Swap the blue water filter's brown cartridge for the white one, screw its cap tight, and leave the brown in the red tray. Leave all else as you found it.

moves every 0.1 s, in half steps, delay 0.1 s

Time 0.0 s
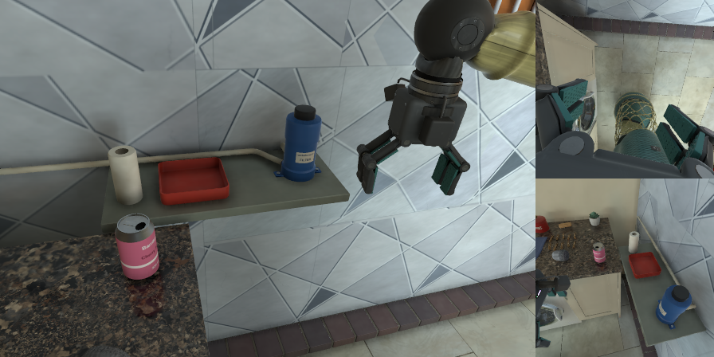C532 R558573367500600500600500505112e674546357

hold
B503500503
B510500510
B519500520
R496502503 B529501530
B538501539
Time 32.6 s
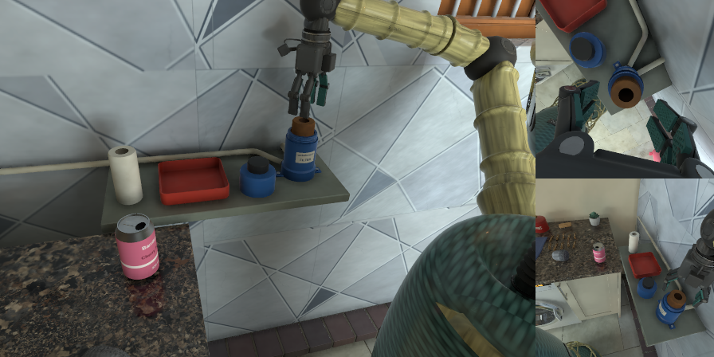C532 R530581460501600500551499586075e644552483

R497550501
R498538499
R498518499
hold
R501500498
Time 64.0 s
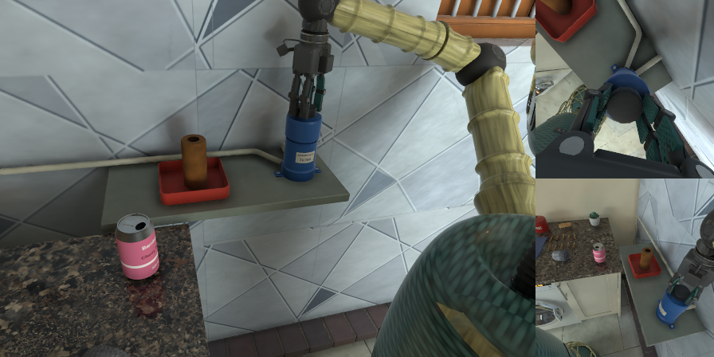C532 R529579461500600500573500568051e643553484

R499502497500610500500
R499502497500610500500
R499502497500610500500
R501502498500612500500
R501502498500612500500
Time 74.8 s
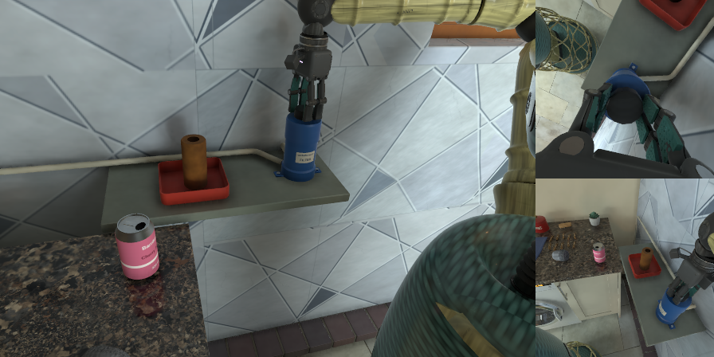C532 R529581461500600500450499587057e649520455

hold
R499488497500502500508
R499466497500504500500e499498497
R501442494500504500514e501500498
R503422488e501492489
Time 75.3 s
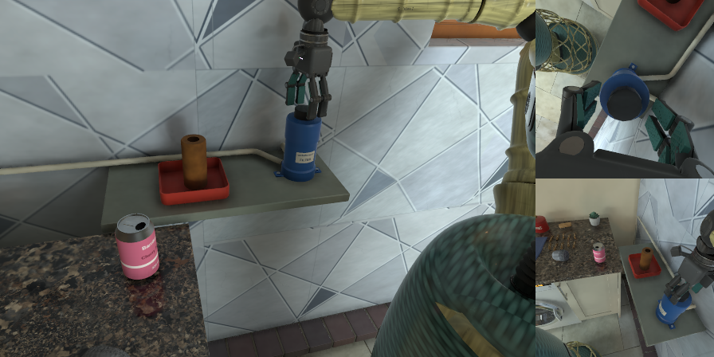C532 R529576460500600500452500588085e649520454

R508416473500500500513e503484479
R514424447e508494493
R520444428501500498505e511498496
R524462421
R521472422
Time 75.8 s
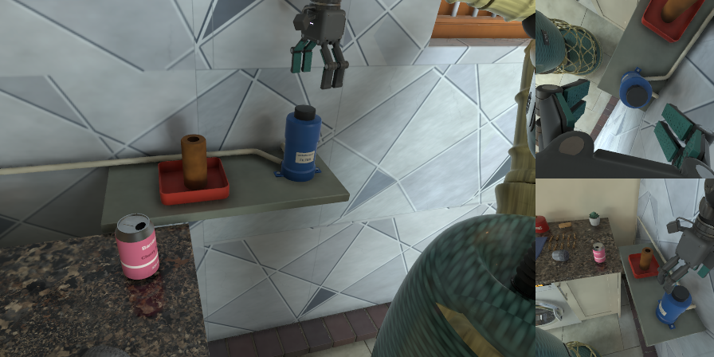C532 R533557448500600501452499588110e652517450

R517480435
R510488460
R505498485
hold
hold
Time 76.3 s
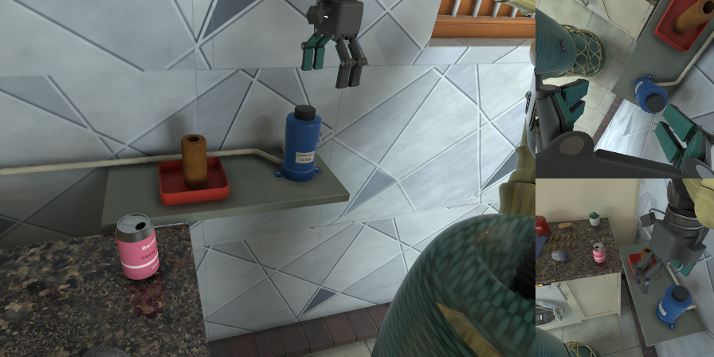C532 R536553436500600501452499588110e655515446

hold
hold
hold
hold
hold
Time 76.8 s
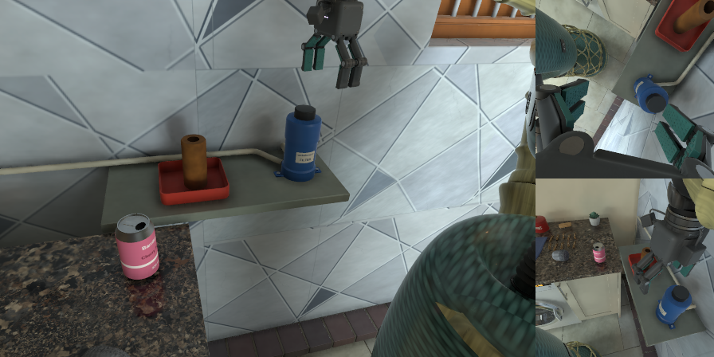C532 R536553436500600501452500588110e654515446

hold
hold
hold
hold
hold
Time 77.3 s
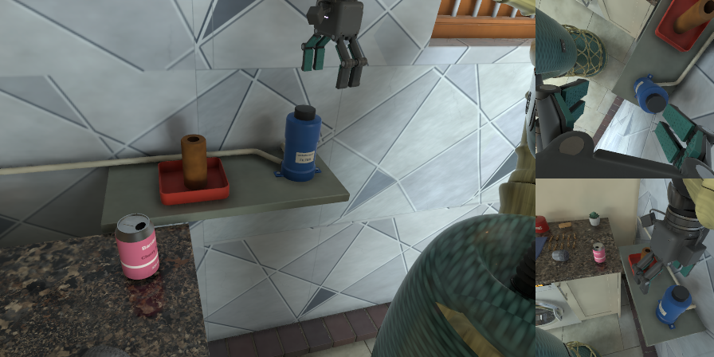C532 R536553436500600501452500588110e654515446

done
